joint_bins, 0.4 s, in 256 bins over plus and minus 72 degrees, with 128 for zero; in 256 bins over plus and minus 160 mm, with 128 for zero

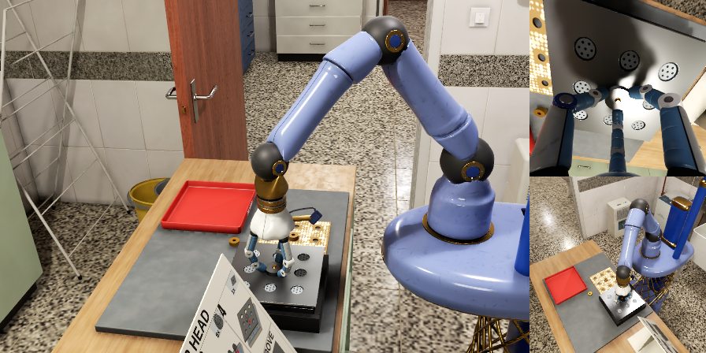R joints -6 30 26 106 -17 47 -34, 464 199 97, 1 0 -100, 27 96 0, 34, tips 0 -24 146, 23 13 146, -21 12 146. Torso joints 565. Base. Camera 287 1148 841, 17 -86 -48, -98 -17 -5

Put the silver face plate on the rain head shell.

127 129 127 128 127 126 129 34 128 128 128 128 128 128 128 128 128 128 128 128 128
